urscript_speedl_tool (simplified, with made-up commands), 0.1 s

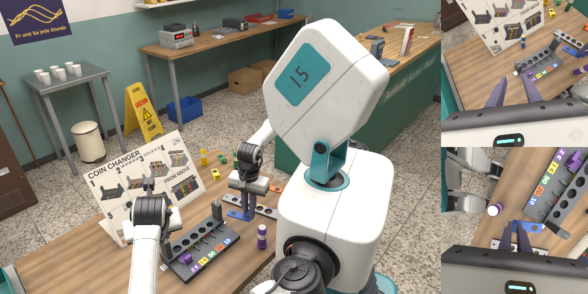R 51 774 786, -1 100 -1, -90 0 43, 13. L -216 636 577, -18 84 51, 94 0 33, 44. Base. Camera 878, -3 53 85, 100 6 0

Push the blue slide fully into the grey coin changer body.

right: speedl(in_tool([0.189, 0.006, 0.079, -0.03, 0.01, 0.79]), a=5)
right: rq_move(255)
left: speedl(in_tool([0.000, 0.000, 0.000, 0.00, 0.00, 0.00]), a=5)
left: rq_move(168)
set_base([0.000, 0.000, 0.00])
